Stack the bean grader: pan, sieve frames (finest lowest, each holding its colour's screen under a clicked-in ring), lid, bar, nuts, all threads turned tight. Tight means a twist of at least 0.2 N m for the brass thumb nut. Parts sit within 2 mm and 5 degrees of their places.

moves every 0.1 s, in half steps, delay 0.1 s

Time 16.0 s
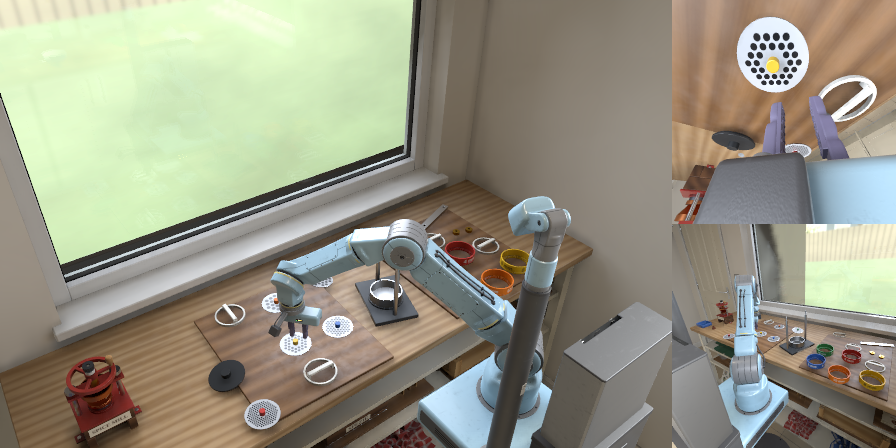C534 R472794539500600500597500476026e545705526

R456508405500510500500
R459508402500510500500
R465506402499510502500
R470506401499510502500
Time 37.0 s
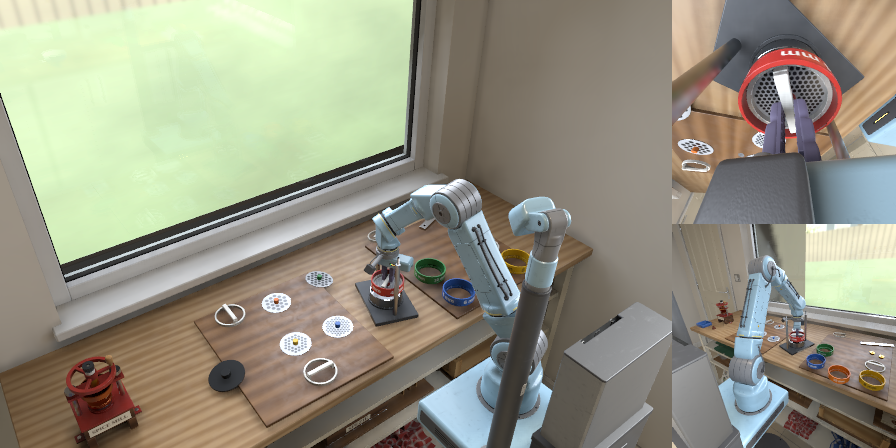C534 R541791598500600500590500457011e576688544

R498508499
R498510499
R500512500
R500514500
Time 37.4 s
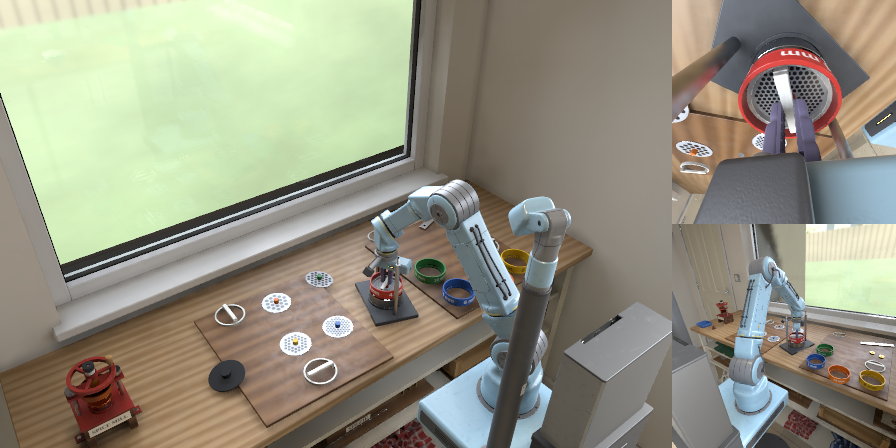C534 R541793597500600500590500457011e574689544

R500510500
hold
hold
R500502500
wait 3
R500500500
R500500500500500500511
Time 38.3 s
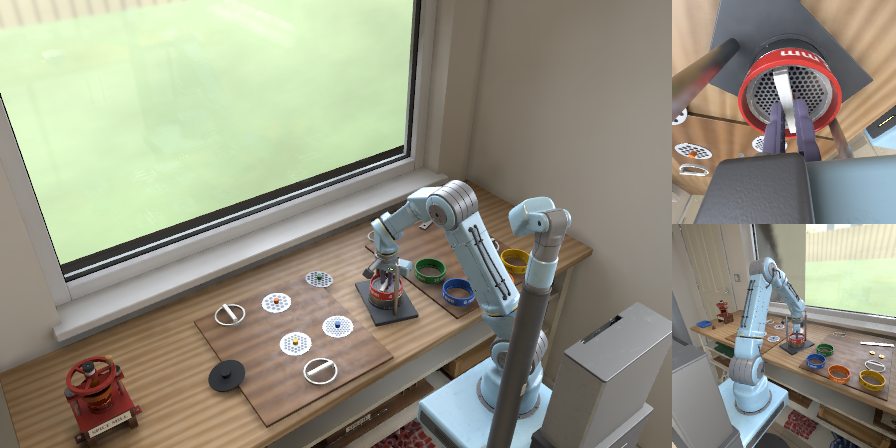C534 R541794598500600500590500457011e574689545

hold
R500498500
hold
R500500500
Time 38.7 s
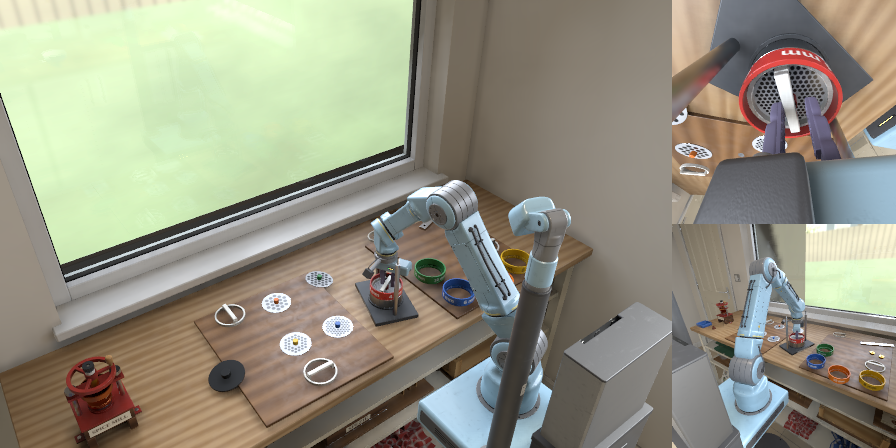C534 R541794598500600500590500457022e574689545

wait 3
R498498501
R496494501
R493480502500498500500
R483468501500498500504
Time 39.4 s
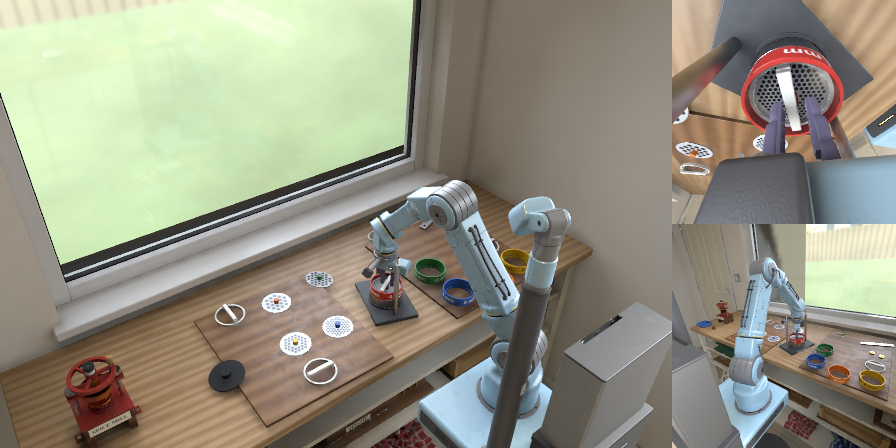C534 R540793598500600500590500457022e574689545

R456472499500494500500
R428486495500490500500
R407498484500488500500
R404506471500486500500
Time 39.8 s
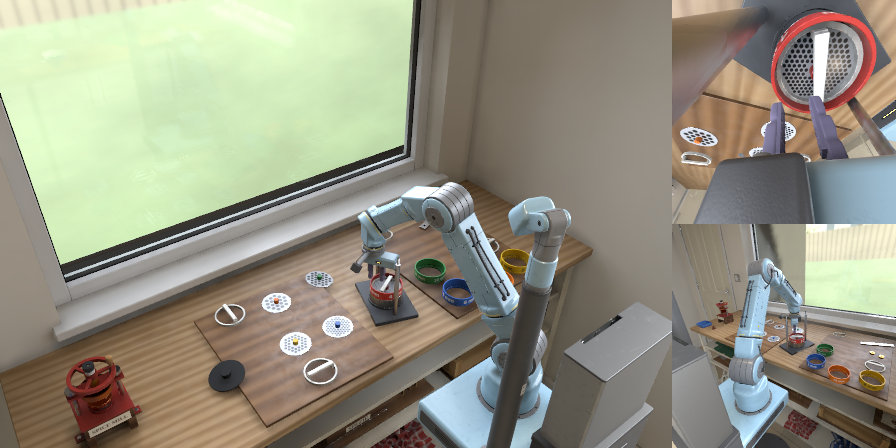C534 R528788597500600500592500462026e571690543

R408518453500484500500
R418528439499484502500
R433532425499484502500
R449532415500486500500
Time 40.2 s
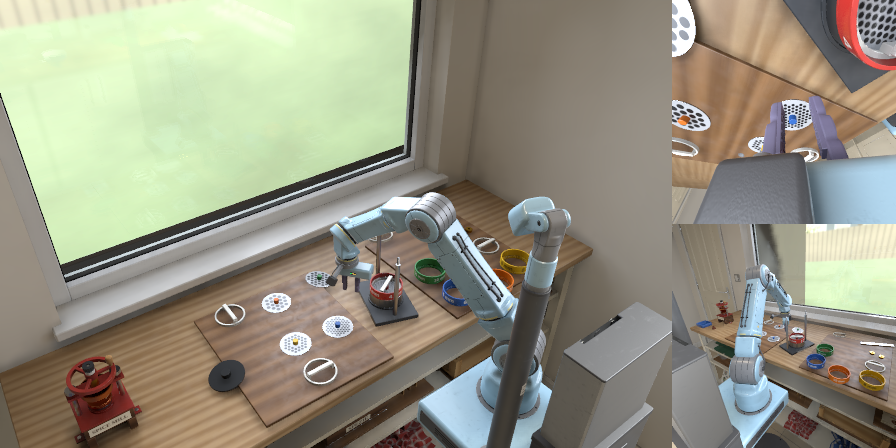C534 R509793586500600500596500473026e561696541

R466534412500488500500
R477534418500488500500
R488532442500492500500
R495528469500496500500
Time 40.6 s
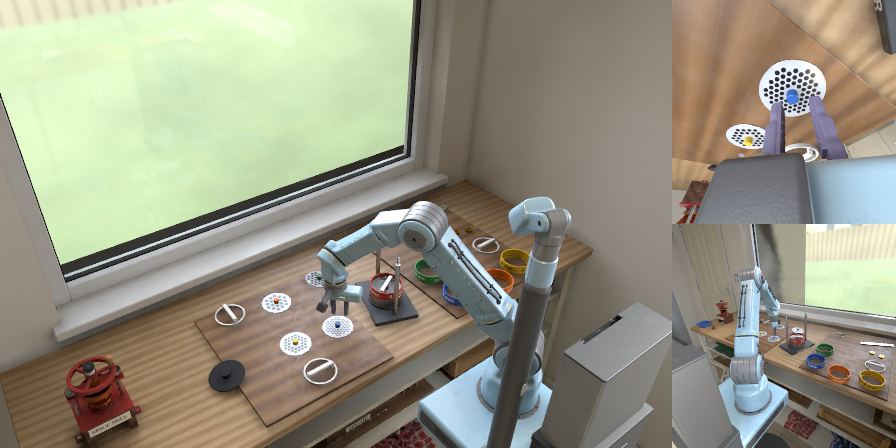C534 R502800568500600500598500482026e555697533

R499516489
hold
hold
hold
R500500500
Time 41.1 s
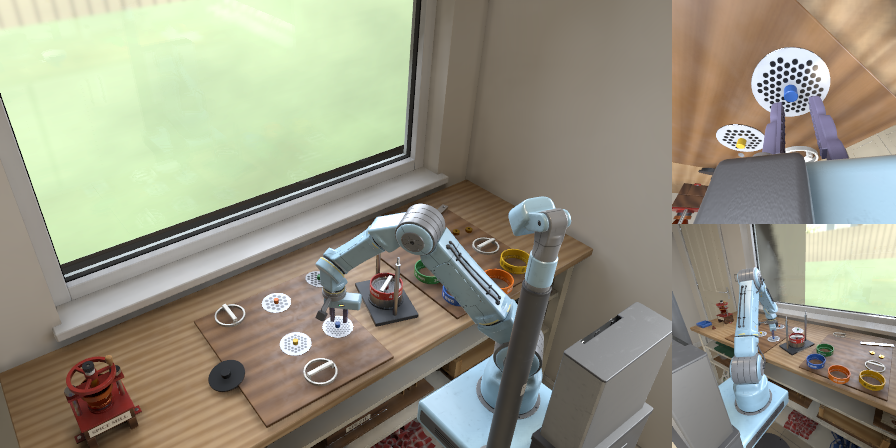C534 R502803566500600500599500483026e554698532

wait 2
R499512504
R498526506
R498530506
R499524502500500500474
